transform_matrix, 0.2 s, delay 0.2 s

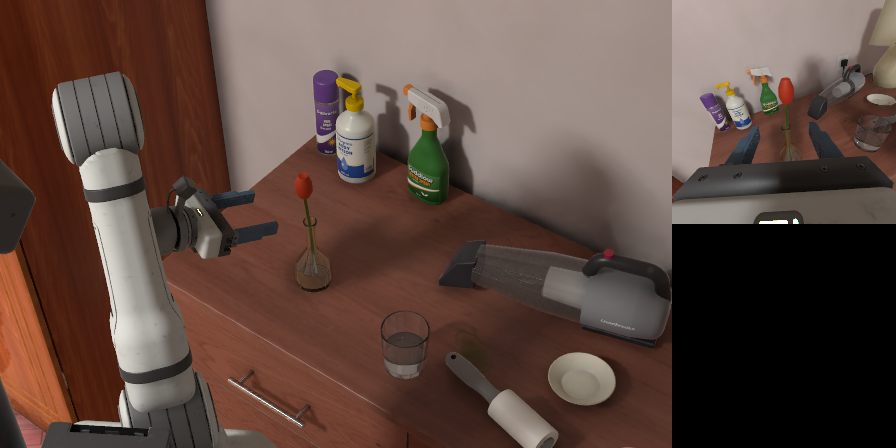R 487 -48 1029, 58 -77 -26, -81 -58 -6, 70. Camera -785 -347 2227, 72 10 -69, 10 -99 -4
matrix: 0.108 -0.809 0.577 0.487 -0.243 -0.584 -0.774 -0.048 0.964 -0.057 -0.260 1.029; gripper: 0.070

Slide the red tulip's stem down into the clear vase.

matrix: 0.109 -0.811 0.575 0.476 -0.244 -0.583 -0.775 -0.033 0.964 -0.056 -0.262 1.039
